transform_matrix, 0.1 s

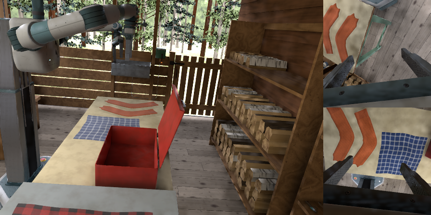R 589 -60 1182, 0 0 -100, 0 -100 0, 128. L 448 512 1087, 10 -32 -94, -50 80 -33, 128. Base. Camera 721 -1489 1386, 6 94 -33, 100 -3 9
right matrix: 1.000 0.000 -0.002 0.589 0.000 -1.000 -0.002 -0.060 -0.002 0.002 -1.000 1.182; gripper: 0.128
left matrix: -0.863 -0.495 0.104 0.448 -0.500 0.805 -0.319 0.512 0.075 -0.327 -0.942 1.087; gripper: 0.128
base: 0.000 0.000 0.000

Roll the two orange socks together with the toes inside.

left matrix: -0.819 -0.565 0.098 0.466 -0.551 0.728 -0.409 0.500 0.159 -0.389 -0.907 1.041
base: 0.000 0.000 0.001
